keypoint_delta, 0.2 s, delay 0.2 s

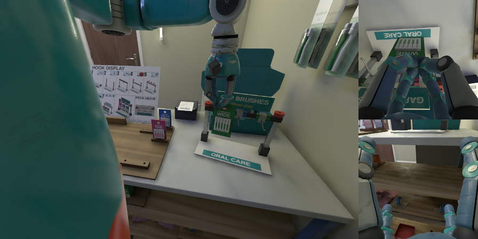R 223 412 -20, -7 -5 100, 68 73 9, 126, tips 0 -73 123, 72 0 123, 0 72 123, -72 0 123. L 110 149 345, 5 100 -2, -95 4 -32, 0, tips 0 6 122, 7 0 122, 0 -6 123, -6 0 122. Base. Head 57 30. Camera 1227, 0 50 86, 100 0 0

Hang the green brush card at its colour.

R500500500i500500500m500500500 L593548467497499501496500502t500476481i467500469m500535466r534500467 B500500500 E499500
